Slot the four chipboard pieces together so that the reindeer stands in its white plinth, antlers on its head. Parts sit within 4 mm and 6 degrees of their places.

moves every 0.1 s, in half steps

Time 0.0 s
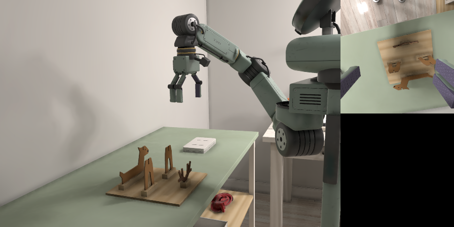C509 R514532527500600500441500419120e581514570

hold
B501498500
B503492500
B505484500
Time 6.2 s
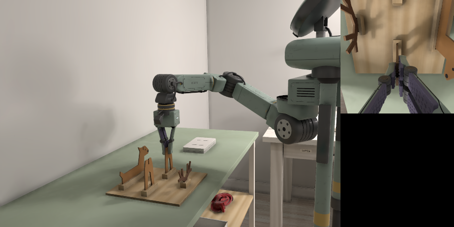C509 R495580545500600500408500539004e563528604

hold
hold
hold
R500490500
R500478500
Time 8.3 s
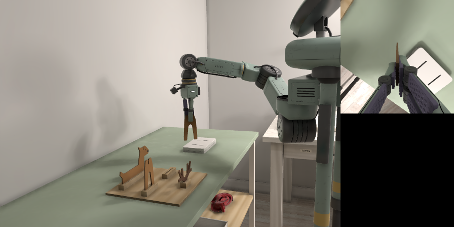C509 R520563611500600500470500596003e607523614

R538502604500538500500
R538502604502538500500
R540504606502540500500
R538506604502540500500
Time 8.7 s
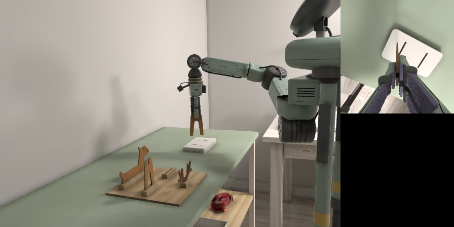C509 R528564634500600499499501600003e613524615

R536508602502540500500
R535510596502538500500
R530516580502538500500
R521520555502538500500
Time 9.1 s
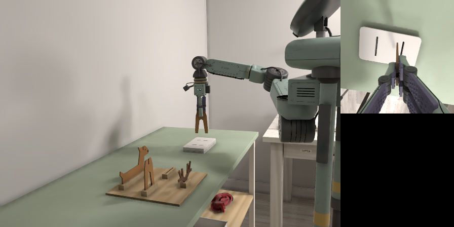C509 R535567652500600500527500596003e615526615

R511528527502530498500
R502534508500522500500
R498530500500512500500
R498520500
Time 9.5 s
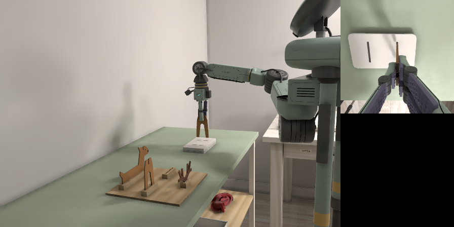C509 R536572654500600500540500592003e616528616

R500510498
hold
R500500500
hold
hold
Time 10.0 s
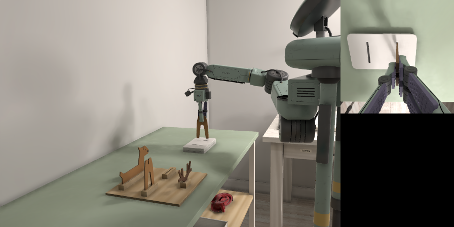C509 R536573654500600500540500592003e616529616

R500504500
R500508498
R502512498
R502510500
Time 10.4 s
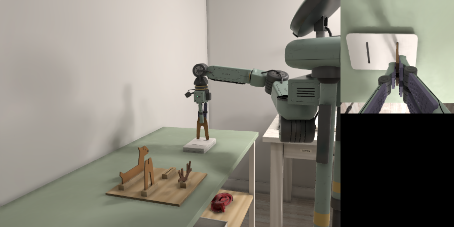C509 R536575654500600500540500592003e617529616

R500510502
R500510500
R500512500
R500510500
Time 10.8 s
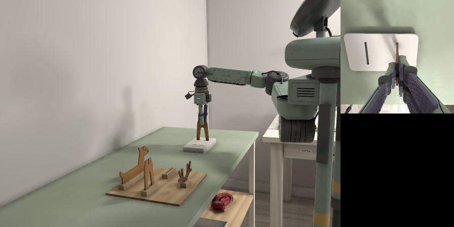C509 R536577654500600500540500592003e617530617

R500512500
R500512500
R500514500
R500512500
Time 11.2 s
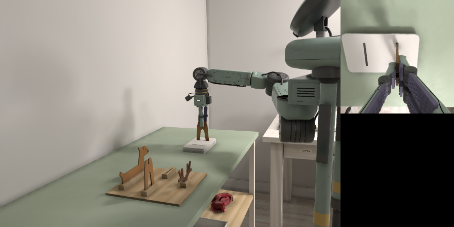C509 R536579654500600500540500592003e617531617

R500512500
R500508500
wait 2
R500506500500500500514
hold
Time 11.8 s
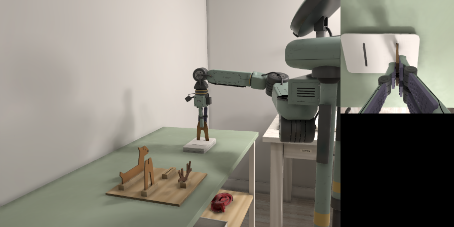C509 R536580654500600500540500592004e618532617

hold
hold
hold
hold
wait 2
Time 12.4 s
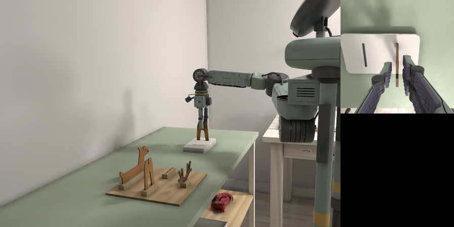C509 R536581654500600500540500592020e618532617

R500488500500500500508
R500474500
R500456500
R498446496
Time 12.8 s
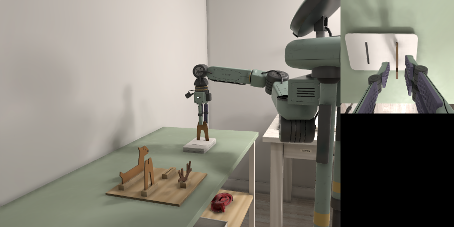C509 R536574654500600500540500592028e617530617

R491450479500494500500
R482460455500486500500
R470470426500478500500
R463476406500472500500
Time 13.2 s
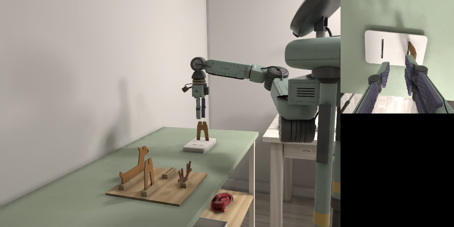C509 R531566643500600501529500596028e616525615

R458480395498470500500
R460486396498470500500
R460488394498470500500
R460490394500470500500
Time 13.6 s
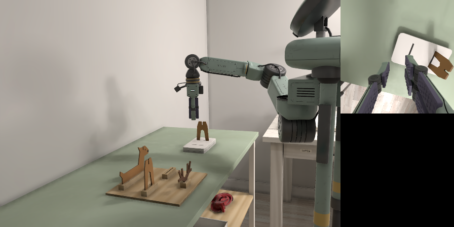C509 R523563620500600500507500600028e612522614

R458490393500470500500
R458492395498470500500
R458492393498468500500
R458494393498468500500
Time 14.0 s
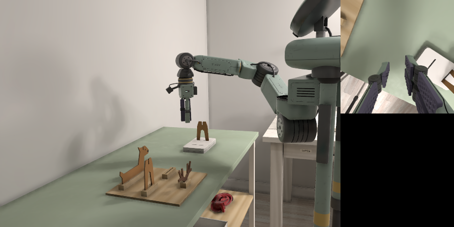C509 R514561598500600500484500599028e603520612

R458494393500470500500e434506496
R458496391500470500500e424518498
R460496394498470500500e422512490
R460498396498470500500
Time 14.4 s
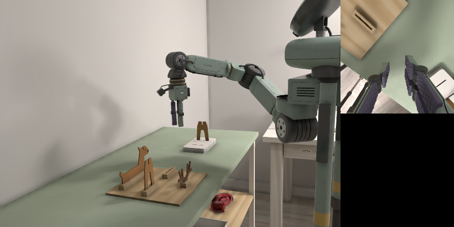C509 R505560575500600500463500593028e587521611

R458496393500468500500
R458496393500468500500
R458498393498470500500
R458500393498470502500
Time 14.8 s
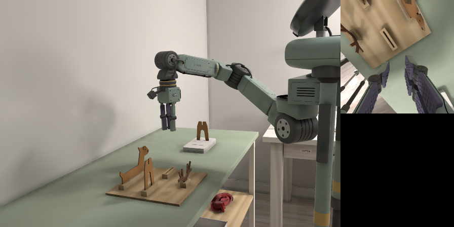C509 R496560553501600500443500582028e571519604

R458500393498470502500
R460500394500470500500
R458502391500470500500
R458504393500470502500
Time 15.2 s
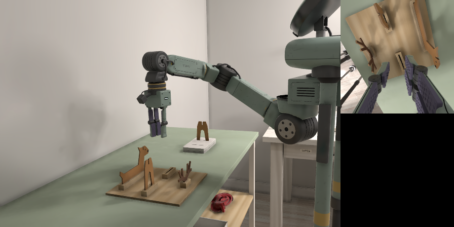C509 R487560530501600500426500568028e554519591

R460506398500470502500
R462508400498468502500
R469512418498468500500
R477518441500470500500
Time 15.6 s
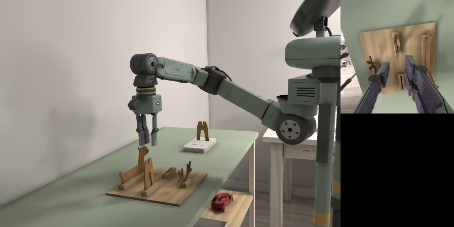C509 R480562511501600500413501549028e540521577

R488528469500476502500
R494534492498484502500
R500530502498490502500
R500520502500496500500
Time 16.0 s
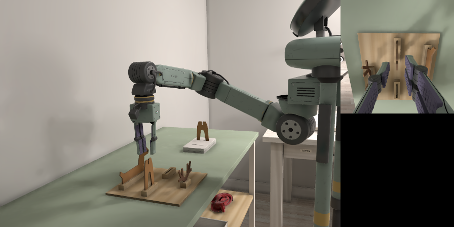C509 R479568508500600500408500539028e537524575

R500510500
hold
hold
hold
R500514500
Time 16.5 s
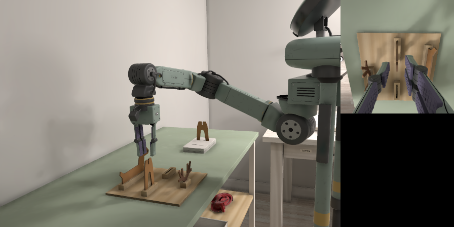C509 R479569508500600500408500539028e537525575

R500530500500500500490
R500542502
R500544500
R500536500
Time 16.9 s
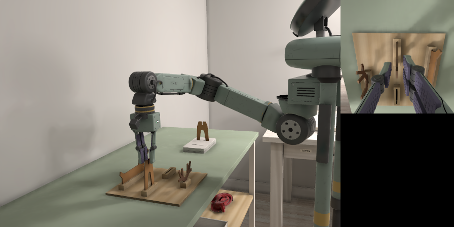C509 R479577509500600500408500539018e537528577

R500526500
R500512500
hold
hold
R500500500500500500482
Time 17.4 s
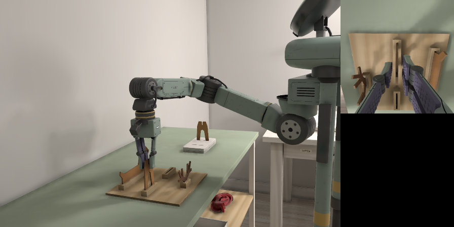C509 R479580509500600500408500539018e536529578

R500502500
hold
hold
hold
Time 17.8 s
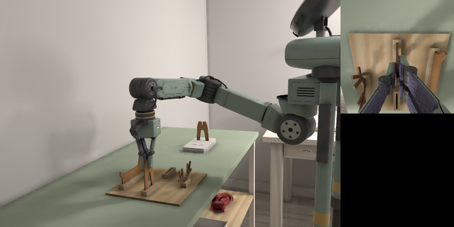C509 R479580509500600500408500539004e536530578

hold
hold
hold
hold
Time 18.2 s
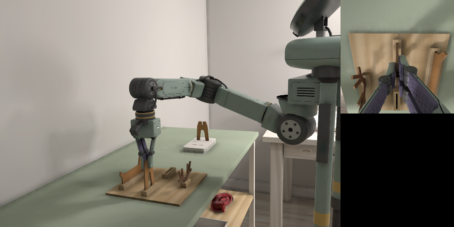C509 R479580509500600500408500539003e536530578

hold
R500490500
R500478500
R500462500
R502454502500502500500
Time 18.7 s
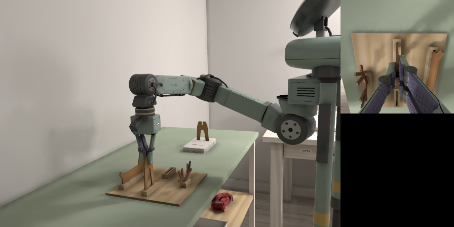C509 R479576509500600500408500539003e537528577

R507456518500508500500
R516464541500514500500
R526472570500522500500
R533476590500530500500
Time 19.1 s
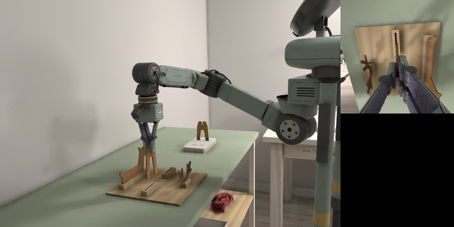C509 R482568516500600500412500548003e542523582

R538482600500534500500
R538486602500534498500
R538490600500532498500
R539492598500532498500
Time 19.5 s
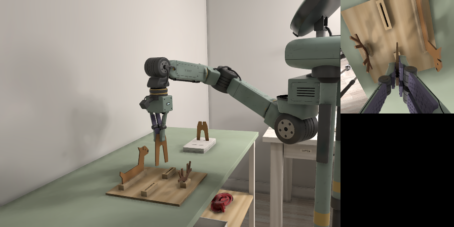C509 R489565535500600500424500565003e557521596

R538492602500534498500
R538494600500534498500
R538496600502532500500
R538496600502532500500
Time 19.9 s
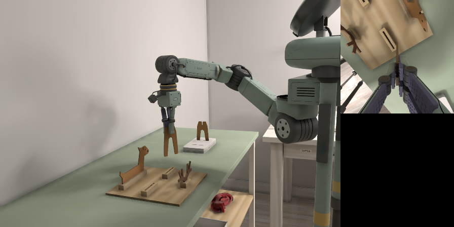C509 R497564556500600499442500582003e573521606

R538496602500534500500
R538498602500534498500
R538500602500534498500
R536500600500532500500
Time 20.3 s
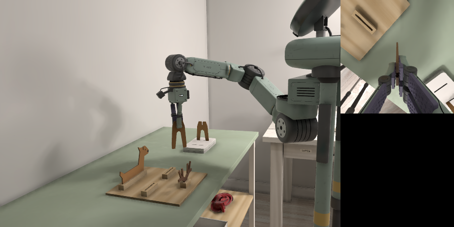C509 R505563577500600500464500593003e589522612

R537500598502532500500
R538500600502532498500
R538502600500534498500
R538504600500534500500
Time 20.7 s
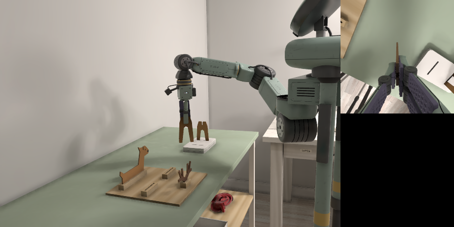C509 R515563601500600499490501600003e601523614

R538506600502532500500
R538506602502532500500
R537508596502532500500
R535510592500534500500
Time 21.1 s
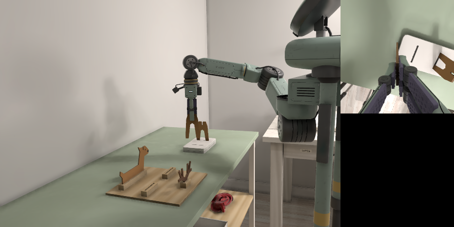C509 R523565622500600500514500599003e610525615

R530514576500534500500
R519518553502532500500
R510528529502526498500
R502532508500518500500
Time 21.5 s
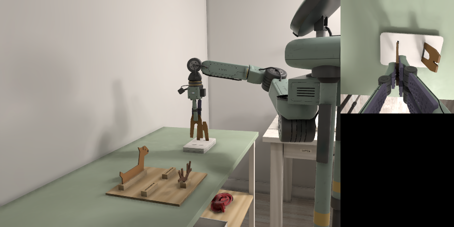C509 R527569635500600500536500593003e614526616

R500530500500510500500
R500520498
R500510498
hold
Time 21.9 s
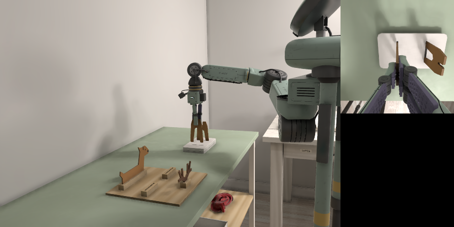C509 R527573634500600500540500591003e614528616

hold
hold
R500502500
R500508500
R500512500
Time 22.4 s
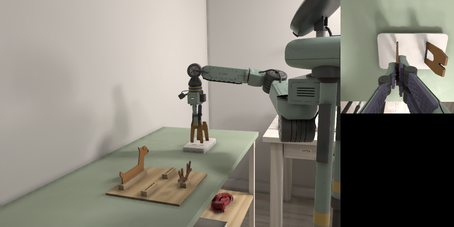C509 R527574634500600500540500592003e614528616

R500510500
R500508500
R500508500
R500510500
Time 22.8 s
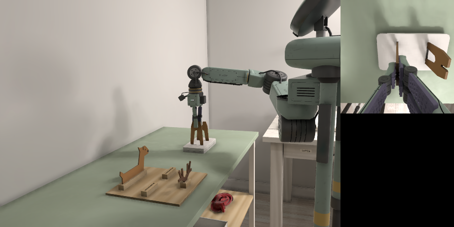C509 R527576634500600500540500592003e615529617

R500512500
R500512500
R500512500
R500512500
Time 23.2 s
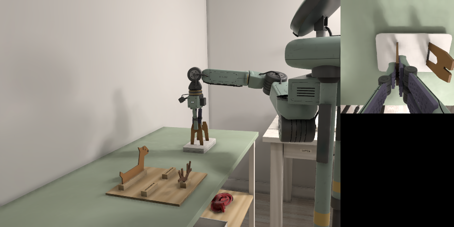C509 R527579634500600500540500591003e615530617

R500514500
R500514500
R500512500
hold
hold
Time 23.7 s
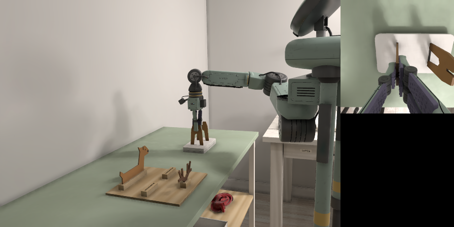C509 R527580634500600500540500592003e615531617

R500506500500500500514
R500504500
hold
hold
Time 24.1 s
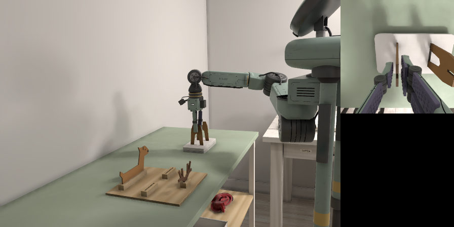C509 R527581634500600500540500591018e615531617

hold
hold
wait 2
R500488500500500500508
R500474500
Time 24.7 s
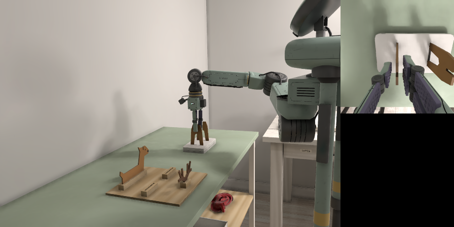C509 R527580634500600500540500591020e615531617

R500456500
R498446498
R487448481500492500500
R474460459500482500500
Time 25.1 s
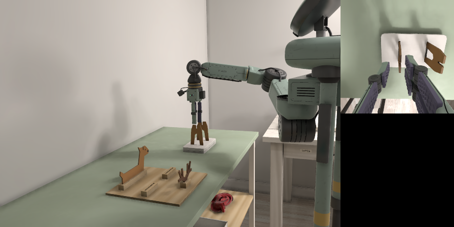C509 R526569632500600500537500593028e613527616

R456468431500472500500
R445476415500466498500
R439482406500462498500
R439486406500462500500
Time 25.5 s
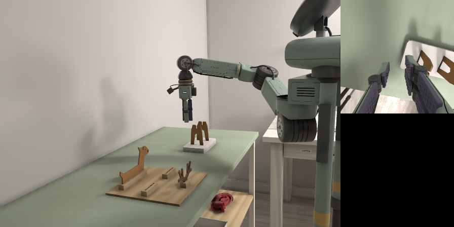C509 R516564617501600500516500599028e603523614

R439490404500460502500
R439492404500460502500
R437494402500460500500
R437496402498460500500
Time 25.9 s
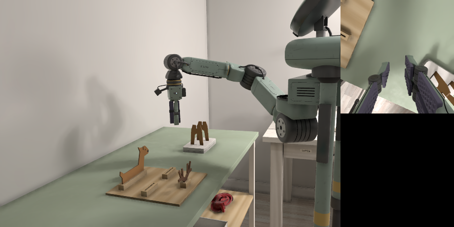C509 R501562594501600501484499599028e589522612

R437498402498462500500
R437498402500462502500
R437500402500460502500
R439502404500460500500
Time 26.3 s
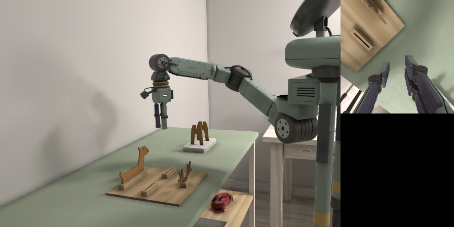C509 R490562576500600500459500591028e572522606

R439504406500462500500
R437506402500462502500
R437508404498462502500
R439510404498460500500
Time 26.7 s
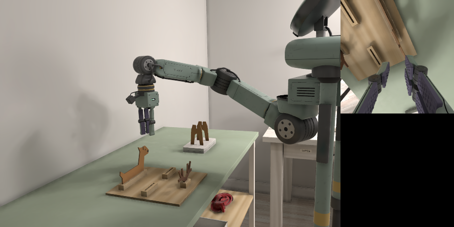C509 R475564553501600500433500574028e555523595

R439514404500460500500
R441518409500460502500
R452528423500462502500
R465538444500462502500
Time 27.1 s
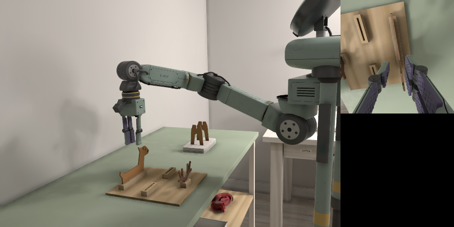C509 R465567537501600500417500555028e540527582

R482554471500468502500
R492564494498478502500
R500560502498488502500
R500546502
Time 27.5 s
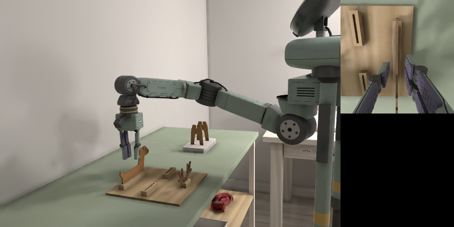C509 R462580533500600500408500539028e537533582

R500530500
R500520500
R500510500
hold
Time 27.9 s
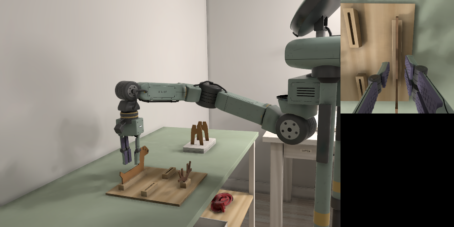C509 R462584533500600500408500539028e537536583

R500500500
hold
R500502500
R500514500
R502530500502502500490
R502542500
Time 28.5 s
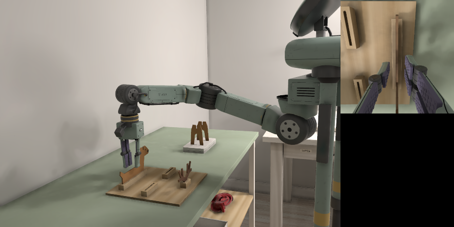C509 R462587533500600500408500540027e537537583

R500544500500500500500
R500536502
R500524500
R500512500
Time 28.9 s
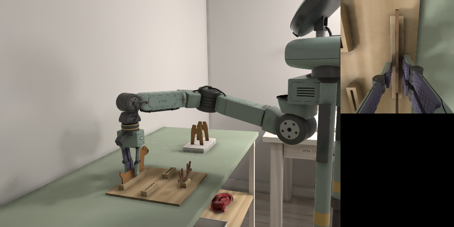C509 R462595533500600500408500540018e537540585

hold
R500500500
R500500500500500500482
hold
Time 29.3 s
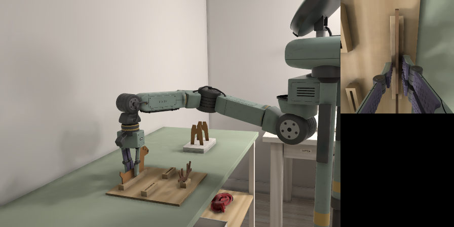C509 R462595533500600500408500540014e537541585

R500502500
hold
hold
hold
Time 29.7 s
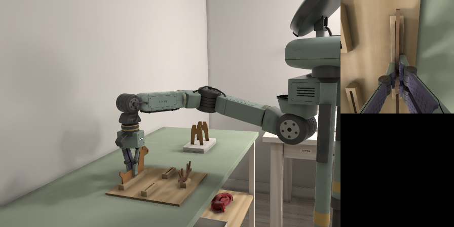C509 R462595533500600500408500540003e537541585

hold
hold
hold
hold
R500490500
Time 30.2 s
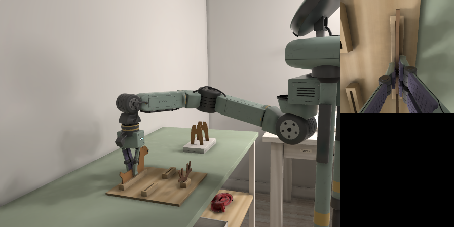C509 R462595533500600500408500540003e537541585

R500478500
R500462500
R502452502
R511450517
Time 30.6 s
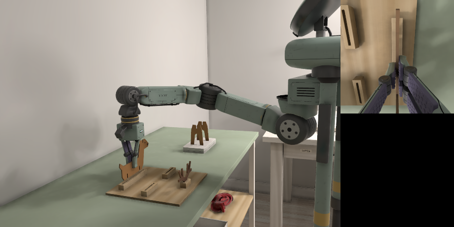C509 R463587534499600500408499540003e537537584

R522456535
R537458560
R546460577
R553464587500500498500
